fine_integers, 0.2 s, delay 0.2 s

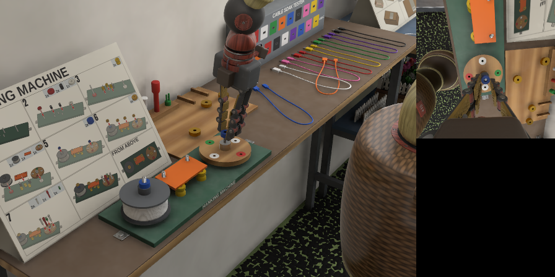R 459 113 88, 14 -4 -99, 99 -9 14, 21. Base. Camera -178 1136 761, 48 -71 -51, -83 -56 0
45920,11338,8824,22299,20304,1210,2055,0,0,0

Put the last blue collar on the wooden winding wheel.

45919,11358,7262,22295,20277,1305,30,-2,-1,1
